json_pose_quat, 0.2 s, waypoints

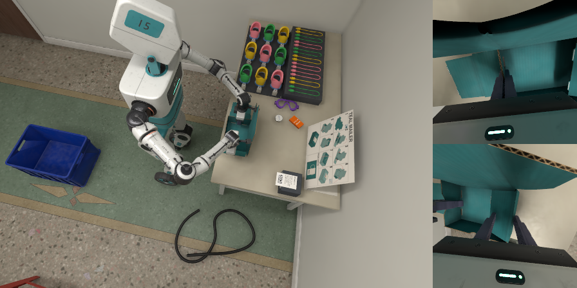R 482 -92 844, 7 26 -96, 4 -97 -26, 52. L 481 110 795, 1 0 -100, 4 -100 0, 3. Base. Camera 491 -687 2159, -8 41 -91, 97 24 2
{"right": {"position": [0.482, -0.092, 0.844], "rotation": [0.131, -0.991, -0.016, -0.036], "gripper": 0.052}, "left": {"position": [0.481, 0.110, 0.795], "rotation": [0.000, 1.000, 0.019, 0.004], "gripper": 0.003}, "base": [0.000, 0.000, 0.000]}

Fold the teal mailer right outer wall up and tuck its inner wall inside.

{"right": {"position": [0.482, -0.091, 0.827], "rotation": [0.078, -0.996, -0.018, -0.039], "gripper": 0.042}, "left": {"position": [0.479, 0.111, 0.786], "rotation": [0.001, 1.000, 0.019, 0.000], "gripper": 0.000}}
